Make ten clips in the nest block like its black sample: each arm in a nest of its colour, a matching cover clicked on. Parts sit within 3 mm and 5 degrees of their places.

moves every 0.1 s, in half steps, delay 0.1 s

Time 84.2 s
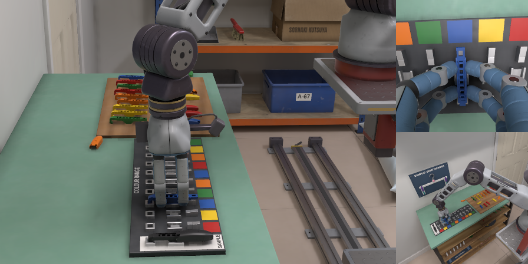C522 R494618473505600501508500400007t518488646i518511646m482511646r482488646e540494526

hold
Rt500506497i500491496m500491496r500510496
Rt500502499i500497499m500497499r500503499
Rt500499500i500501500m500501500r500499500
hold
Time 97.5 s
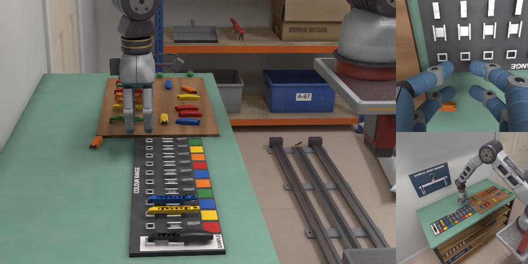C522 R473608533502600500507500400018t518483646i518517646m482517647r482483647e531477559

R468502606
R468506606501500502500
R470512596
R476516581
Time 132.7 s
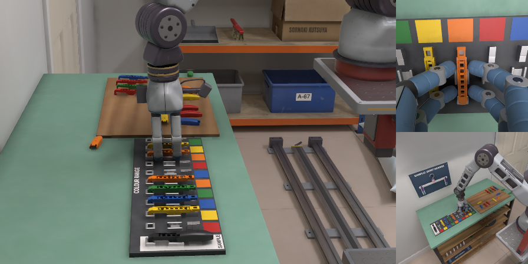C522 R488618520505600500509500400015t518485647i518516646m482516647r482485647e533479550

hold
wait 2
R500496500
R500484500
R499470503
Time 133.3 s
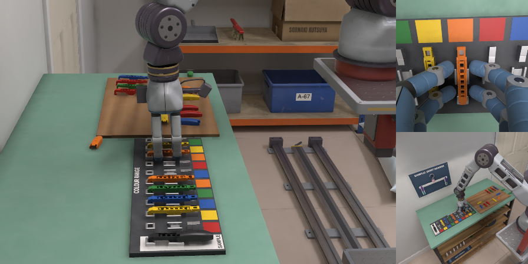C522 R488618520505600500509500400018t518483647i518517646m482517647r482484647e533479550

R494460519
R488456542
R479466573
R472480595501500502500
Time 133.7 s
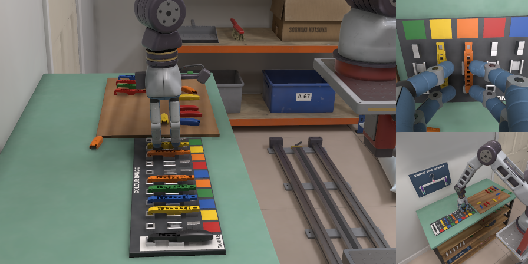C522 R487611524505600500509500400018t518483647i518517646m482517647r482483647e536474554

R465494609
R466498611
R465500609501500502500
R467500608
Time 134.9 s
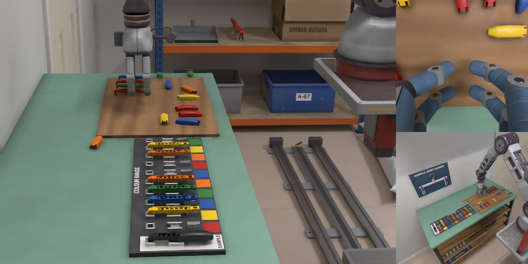C522 R466608589502600500509500400018t518483647i518517646m482517647r482483647e526473592

R469510598
R474516587501500502500
R480518566
R486518543501500502500
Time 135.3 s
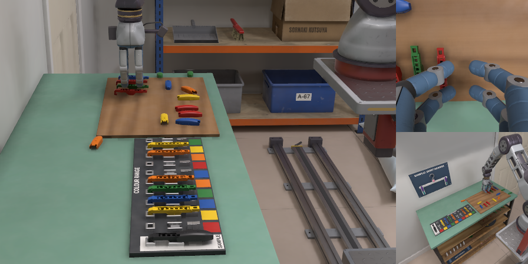C522 R460610610501600500509500400018t518483647i518517646m482517647r482483647e523478603

R492512520
hold
R500500500
hold
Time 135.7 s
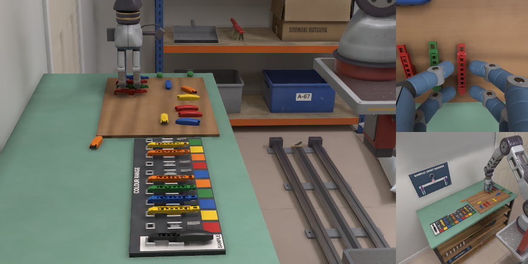C522 R458613616500600500509500400018t518483647i518517646m482517647r482483647e521480606

R500502500
R500510500
R499518498500502500500
R499520498
R502516499
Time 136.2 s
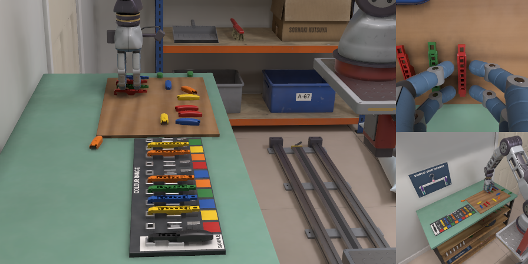C522 R458615616500600500508500400018t518483647i518517646m482517647r482483647e520481606

R502516499
R500514500
R498510501
hold
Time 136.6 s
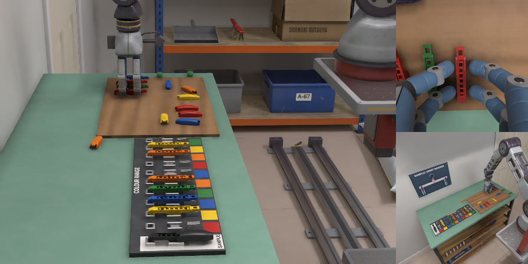C522 R458618615500600500508500400018t518483647i518517646m482517647r482483647e519483606

R500500500
hold
Rt500502500i500499500m500498500r500502500
R500502500t500506500i500495500m500495500r500505500
Rm500495500
Rt500506500i500495500m500494500r500505500
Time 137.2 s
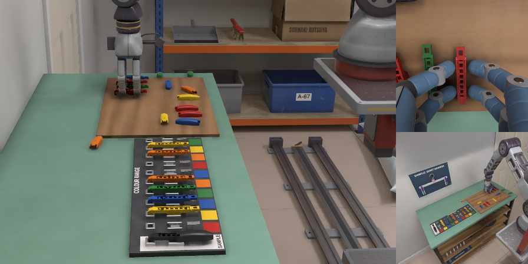C522 R458619615500600500508500400014t518486647i518515647m482515647r482485647e519484607

R500498500t500501500i500499500m500499500r500502500
R500486500t500504498i500494498m500494498r500505498
R502472495t500507496i500489495m500489495r500510495
R506456477t500510495i500486493m500486493r500514493
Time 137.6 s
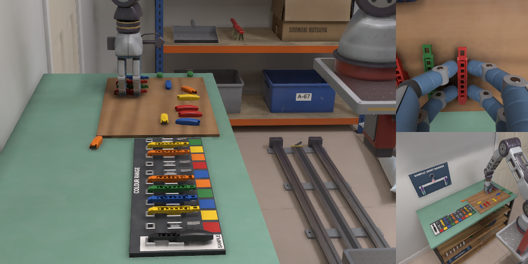C522 R458618615500600500508500400009t518488647i518514647m482513647r482487647e519483606

R512454452i500486494r500513494
R518462419i500487495
R522480397m500487495r500512495
R525492385
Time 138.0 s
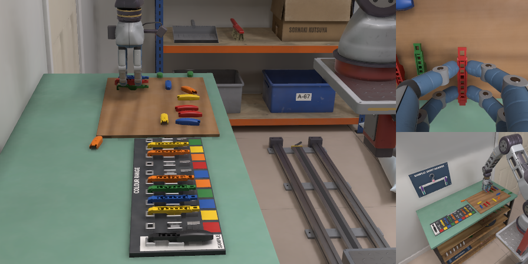C522 R460609606500600500508500400007t518489646i518512646m482512646r482489646e524476601

R527498384499500498500
R527500384
R527500384
R527500384
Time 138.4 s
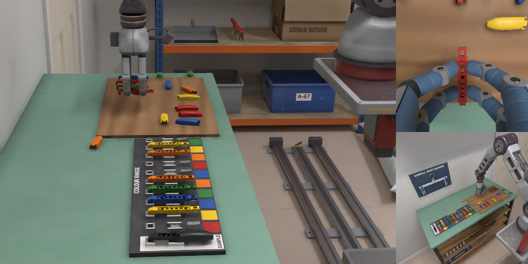C522 R466609583501600500508500400007t518489646i518512646m482512646r482489646e526473588

R527502384499500498500
R525500385
R525500385
R525500385
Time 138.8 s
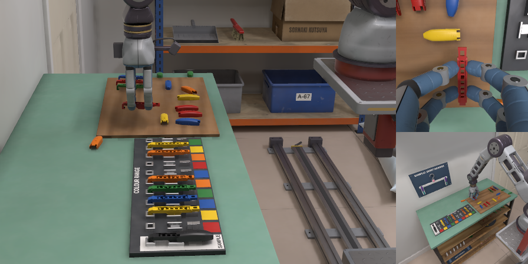C522 R471609559501600501508500400007t518489646i518512646m482512646r482489646e529473574

R527500384499500498500
R527500384
R526500382
R527500384
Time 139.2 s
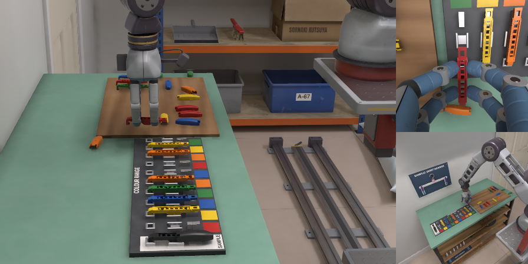C522 R477608535502600501508500400007t518489646i518512646m482512646r482489646e532474561

R525500385499498498500
R525500385
R525502385
R527500384
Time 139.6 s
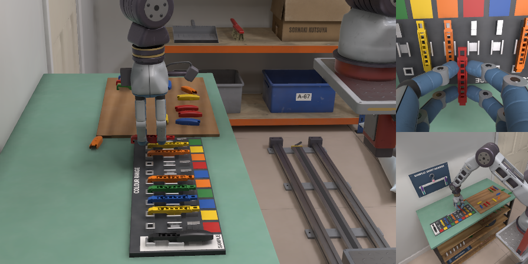C522 R482609512503600501509500400007t518489646i518512646m482512646r482489646e535478548

R527500384
R527500384499500498500
R525500385
R525502385
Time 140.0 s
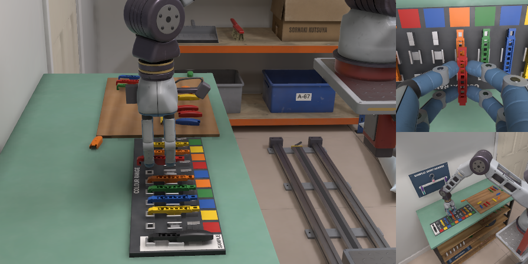C522 R488609488503600501509500400007t518489646i518512646m482512646r482489646e539484536

R525504385
R524510392
R521514404499500498500
R516518429
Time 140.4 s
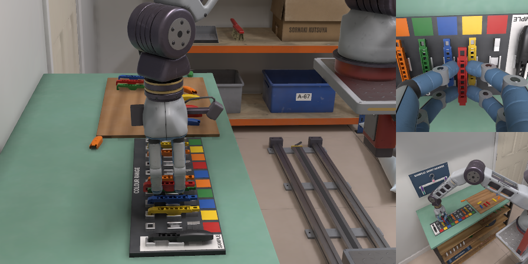C522 R493609465504600501509500400007t518489646i518512646m482512646r482489646e542494524

R511518454
R504512478
hold
hold
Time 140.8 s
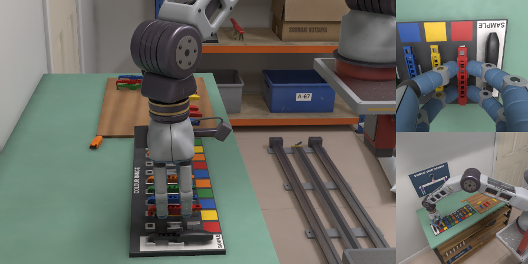C522 R496613454505600501509500400007t518489646i518512646m482512646r482489646e543502518

R500500500
R500502500
R501510502500498500500
R499518503500496500500
R499524503
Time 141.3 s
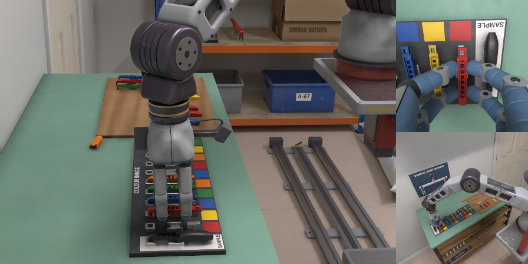C522 R495613454505600500509500400007t518489646i518512646m482512646r482489646e543502518

R500522500
R500518500
R499512498
R500508500
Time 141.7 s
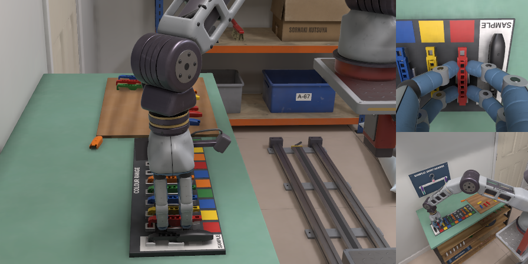C522 R495618454505600501511500401007t518489646i518512646m482512646r482489646e542505517

hold
hold
hold
Rt500504499i500493498m500493498r500506498
Rt500499500i500499500m500499500r500501500
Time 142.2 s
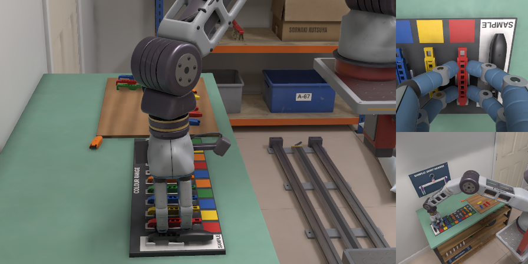C522 R495619454505600500511500401007t518489646i518512646m482512646r482489646e542505517

Ri500501500m500501500r500499500
hold
Rt500500499i500501499m500501499r500499499
Rt500499500i500501500
Rt500496500i500503500m500503500r500497500
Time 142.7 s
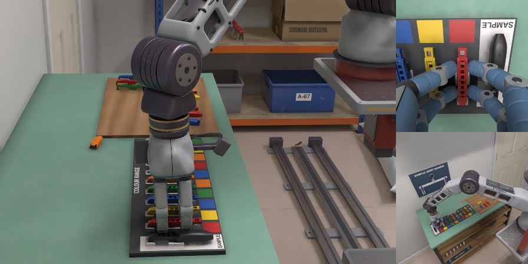C522 R495619454505600501511500401011t518488646i518515646m482514646r482486646e542505517

Rt500497500
hold
hold
Ri500502500
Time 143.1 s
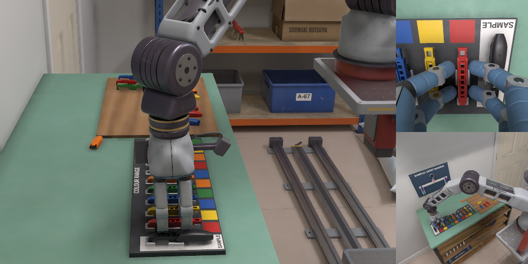C522 R495619454505600501511500401016t518484646i518516646m482516647r482485646e542505517

hold
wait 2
Ri500502501
hold
hold
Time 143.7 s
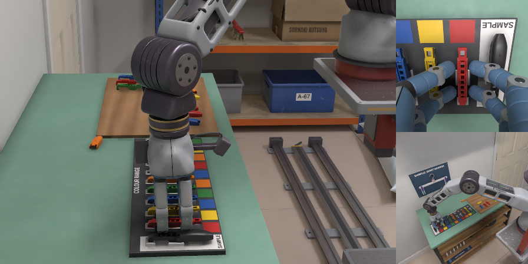C522 R495619454505600500511500401016t518484646i518517646m482516647r482484646e542505517

R500498500
R500492500
R500480500
R497466508t500499500i500499500
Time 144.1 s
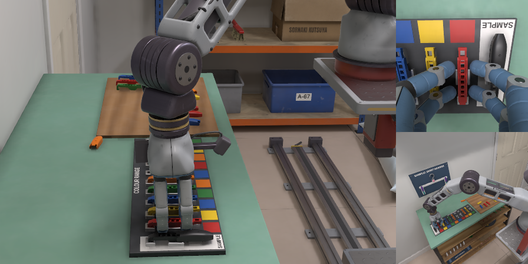C522 R495618454505600500511500401018t518484646i518518647m482516647r482484646e542505517

R494454528
R488456555
R482470585
R481486606500500500500r500499500
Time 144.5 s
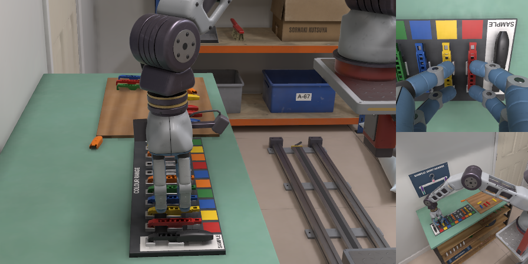C522 R494610460504600500511500401018t518484646i518517647m482516647r482484646e543497521

R479496614
R479500614
R477500615
R477498615501502502500
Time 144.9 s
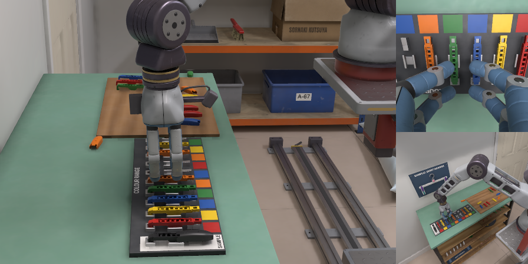C522 R490609482504600500511499401018t518484646i518517647m482516647r482483646e540486533

R477500615
R479500614
R478500612
R478500612
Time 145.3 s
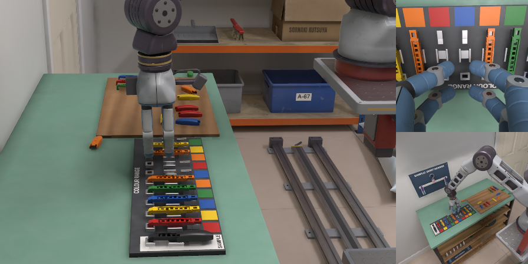C522 R485608505504600500510499400018t518484646i518517647m482516647r482483646e537479545

R476500613501500502500
R477500615
R479500614
R479500614
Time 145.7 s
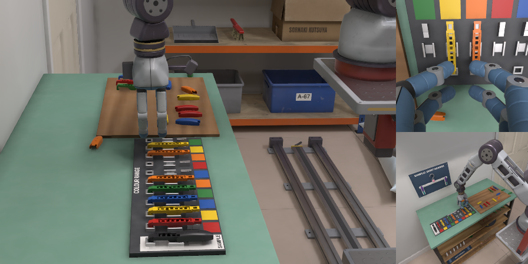C522 R480608528503600500510499400018t518483646i518517647m482516647r482483646e534474557

R479500614
R477500615501502502500
R476500613
R479500614
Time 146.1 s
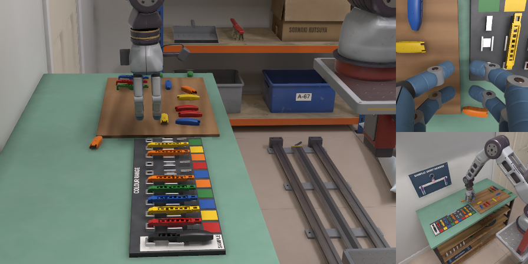C522 R476608551502600500509499400018t518483646i518517647m482516647r482483646e531472570

R478500612
R479500614
R476500613
R477500615501500502500
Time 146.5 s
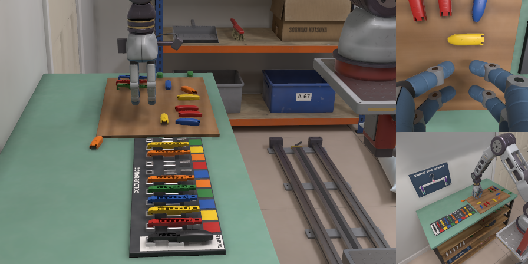C522 R471608574502600500509499400018t518483646i518517647m482516647r482483646e528472583

R478500612
R479500614
R478500612
R477500615501502502500
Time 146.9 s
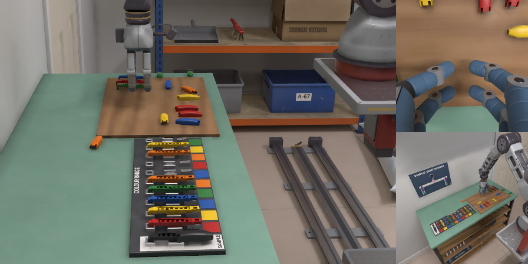C522 R466608597501600499509499400018t518483646i518517647m482516647r482483646e526473596

R478500612
R479502614
R476502613
R477506610
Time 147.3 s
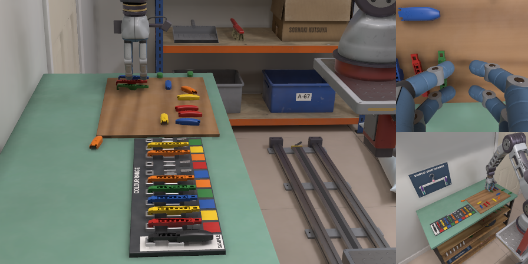C522 R462609621501600499508499400018t518483646i518517647m482516647r482483646e525476609

R480514599501502502500
R485518581
R488520557
R493516535
